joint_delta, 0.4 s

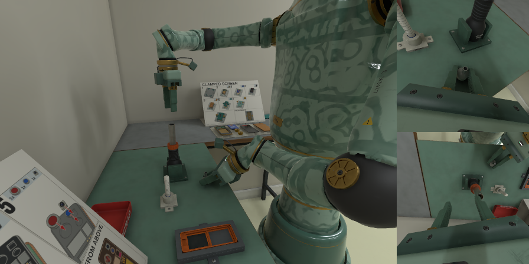R joints 93 28 -95 95 119 -102 72, 479 -116 241, 1 -1 -100, -43 90 -1, 55. L joints 33 25 -91 103 -4 -68 -83, 366 -1 15, 69 -36 -63, -46 -89 0, 25. Torso joints 407. Base. Camera 400 539 374, -2 -94 -33, -100 3 -2

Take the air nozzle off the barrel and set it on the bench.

R491433495455502517537500 L500499500499504499498475 B500500500
